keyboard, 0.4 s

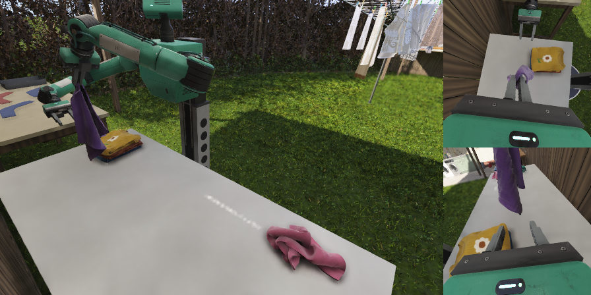R -722 449 1015, 70 41 -58, -64 0 -77, 55. L -525 216 852, -48 84 23, 63 16 76, 7. Base. Camera 1461, 1 49 87, 100 -3 0

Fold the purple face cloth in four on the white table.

R> a2 f1 w1 L> a2 w1 B -4 10 0.0
